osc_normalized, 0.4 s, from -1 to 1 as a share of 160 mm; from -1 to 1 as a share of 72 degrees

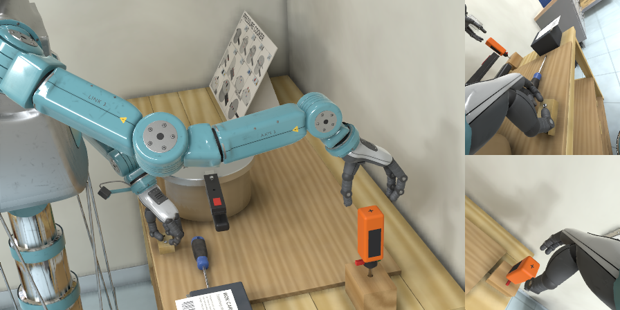R 626 -445 260, 0 0 -100, 99 -12 0, 72, tips 15 3 124, 21 90 126, 4 90 125. L 288 -94 29, 2 -5 -100, -55 84 -5, 9, tips 18 -30 106, 18 -64 108, 7 -44 74. Base. Camera 34 -1503 994, 26 85 -46, 94 -33 -7

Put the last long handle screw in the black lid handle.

[0.000, 0.000, 0.000, 0.000, 0.000, 0.000, -0.50, 0.000, 0.000, 0.000, 0.000, 0.000, 0.000, 0.000, 0.000, 0.000, 0.000, 0.000, 0.000, 0.000, 0.000, 0.000, 0.96, 0.000, -0.032, 0.000, 0.006, 0.043, 0.001, 0.000, 0.000, 0.000, 0.000, 0.000, 0.000]
